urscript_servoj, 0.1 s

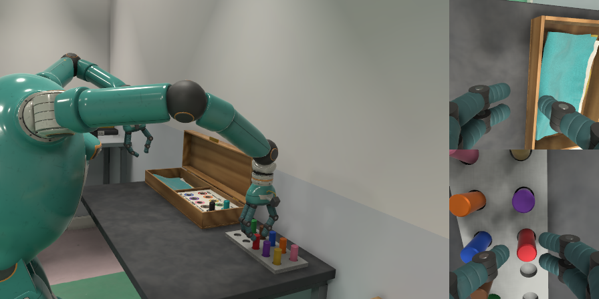R joints 104 68 -116 74 -64 59 17, 549 -394 59, 1 1 -100, -100 1 -1, 28, tips 0 -23 146, 12 22 147, -12 22 147. L joints 116 89 -105 131 -95 64 65, 418 273 162, 25 0 -97, 97 -1 25, 26, tips 0 22 145, 12 -21 146, -12 -21 147. Torso joints 462. Base. Camera -85 -1286 508, 49 85 -19, 87 -48 6
servoj([1.8193, 1.1948, -2.0289, 1.2930, -1.1114, 1.0345, 0.2941]) # right
rq_move(199) # right
set_thumb([0.000, -0.023, 0.146]) # right
set_index([0.012, 0.022, 0.147]) # right
set_middle([-0.012, 0.022, 0.147]) # right
servoj([2.0296, 1.5569, -1.8406, 2.2810, -1.6526, 1.1117, 1.1395]) # left
rq_move(202) # left
set_thumb([0.000, 0.022, 0.145]) # left
set_index([0.012, -0.021, 0.146]) # left
set_middle([-0.012, -0.021, 0.147]) # left
set_torso([0.462])
set_base([0.000, 0.000, 0.0000])

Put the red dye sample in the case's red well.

servoj([1.8053, 1.1850, -2.0274, 1.2863, -1.1132, 1.0231, 0.2946]) # right
rq_move(198) # right
set_thumb([0.000, -0.023, 0.145]) # right
set_index([0.012, -0.022, 0.147]) # left
